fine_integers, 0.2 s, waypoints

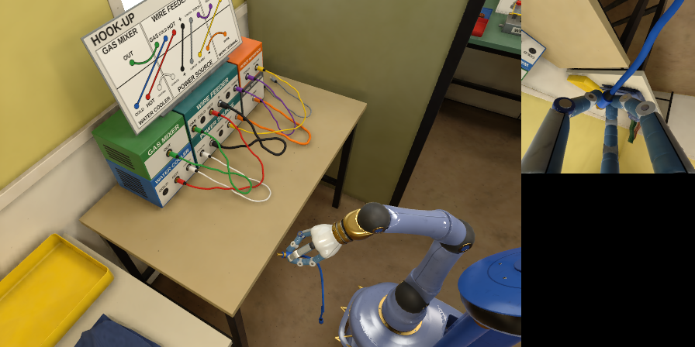R 412 233 993, 63 44 -64, -57 82 0, 9, tips 0 -18 149, 6 8 146, -4 9 146. Base. Camera 207 668 1911, 36 -54 -76, -85 -52 -4
41180,23326,99292,-6880,21822,3168,915,0,-1782,14882,595,841,14612,-409,870,14600,0,0,0

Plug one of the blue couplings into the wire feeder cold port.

41178,23333,101370,-6882,21836,3157,4083,0,1938,12472,-2605,-2159,10712,2802,-1688,10972,1,2,0
